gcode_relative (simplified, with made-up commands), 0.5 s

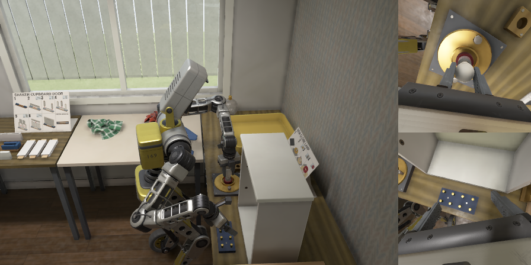R 187 -437 162, 55 15 -82, 26 -97 0, 110. L 328 -51 86, 0 0 -100, 100 5 0, 37. Base. Camera -136 -1310 1231, 20 81 -55, 97 -24 -1

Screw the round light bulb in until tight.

T2 G91 G1 X-0.9 Y0.2 Z0.9 A0.0 B0.0 C11.1 S50.7
